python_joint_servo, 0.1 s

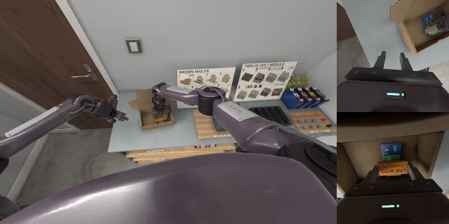R joints 63 4 -93 43 -65 -15 126, 535 -43 43, 1 0 -100, 0 -100 0, 81. L joints 58 52 -78 95 -57 -19 91, 522 194 151, 26 -21 -94, -53 -85 4, 40. Torso joints 882. Base. Head -12 58. Camera 125 -13 779, 51 -11 -85, -21 -98 0
right.servo_j([1.093, 0.066, -1.630, 0.748, -1.141, -0.257, 2.208])
right.gripper.move(0.081)
left.servo_j([1.018, 0.904, -1.367, 1.661, -0.995, -0.336, 1.582])
left.gripper.move(0.040)
torso.move(0.882)
base.move(0.000, 0.000, 0.000)
head.move(-0.211, 1.012)

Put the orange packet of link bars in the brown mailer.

right.servo_j([1.094, 0.065, -1.630, 0.748, -1.143, -0.257, 2.208])
right.gripper.move(0.097)
